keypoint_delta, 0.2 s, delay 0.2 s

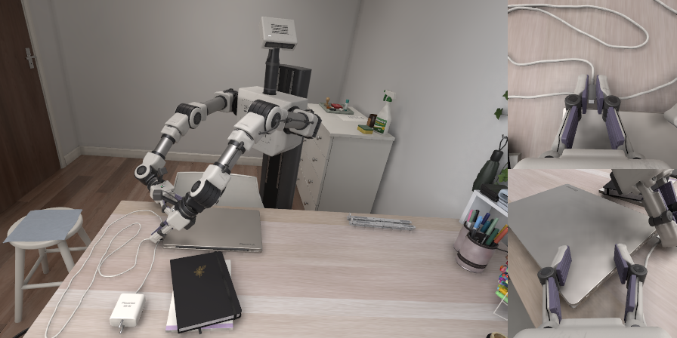R -207 583 819, 73 26 -64, -66 0 -75, 56. L -251 591 693, -68 73 -4, -6 0 100, 10. Camera 1353, 4 44 90, 100 -8 0

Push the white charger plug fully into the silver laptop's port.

R501504500496504496501504503 L504501500501501490500501509
